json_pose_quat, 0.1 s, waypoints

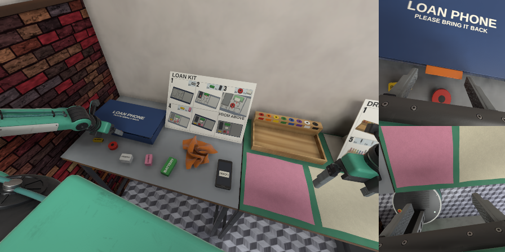R 453 -273 233, 1 0 -100, 22 -98 0, 110. L 451 592 70, 48 6 -87, 14 -99 0, 88. Base. Head 24 46. Camera 127 34 658, 63 28 -73, 40 -92 0
{"right": {"position": [0.453, -0.273, 0.233], "rotation": [0.001, -0.994, -0.110, -0.005], "gripper": 0.110}, "left": {"position": [0.451, 0.592, 0.070], "rotation": [0.015, -0.966, -0.067, -0.251], "gripper": 0.088}, "base": [0.000, 0.000, 0.000], "head": [0.413, 0.810]}

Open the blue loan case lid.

{"right": {"position": [0.452, -0.274, 0.233], "rotation": [0.003, -0.994, -0.107, -0.002]}, "left": {"position": [0.452, 0.593, 0.064], "rotation": [0.016, -0.966, -0.066, -0.250]}}
